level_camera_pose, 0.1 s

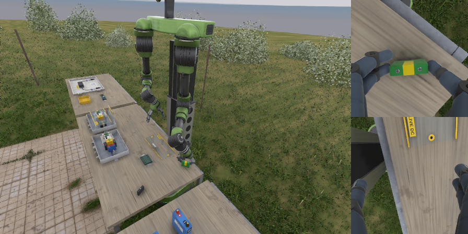R -134 783 1202, 2 100 -9, -86 -3 -51, 126, tips 0 -75 146, 12 74 147, -12 74 147. L 112 875 814, 8 95 29, 90 5 -43, 50, tips 0 34 145, 12 -32 146, -12 -34 146. Base. Camera 1800, 2 54 84, 100 -4 0
R467696551502600491414497449126t500500500i500500500m500500500 L528719453508595529590505457050t500500500i500500500m500500500 B500500500

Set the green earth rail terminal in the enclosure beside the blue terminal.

L528719453508595529590505457032t500491499i500507499m500511499
